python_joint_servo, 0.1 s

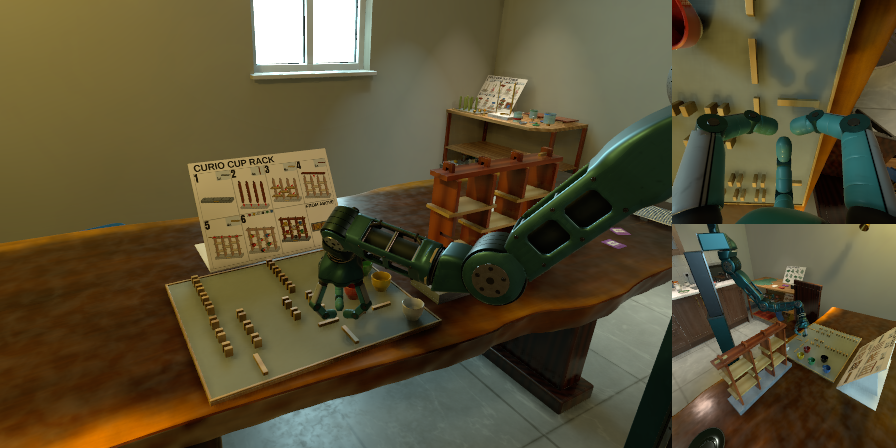R joints 35 29 69 -34 -77 -120, 454 -338 54, 0 -1 -100, 6 100 -1, 17, tips 0 -17 137, 14 8 136, -15 8 136. Torso joints 709. Base. Camera 537 459 605, -8 -92 -39, -100 8 2
arm.servo_j([0.614, 0.511, 1.200, -0.599, -1.336, -2.100])
arm.gripper.move(0.017)
arm.move_thumb(0.000, -0.017, 0.137)
arm.move_index(0.014, 0.008, 0.136)
arm.move_middle(-0.015, 0.008, 0.136)
torso.move(0.709)
base.move(0.000, 0.000, 0.000)

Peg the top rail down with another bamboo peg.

arm.servo_j([0.617, 0.503, 1.219, -0.595, -1.341, -2.107])
arm.move_index(0.014, 0.008, 0.137)
arm.move_middle(-0.015, 0.008, 0.137)
base.move(0.038, 0.000, -0.025)
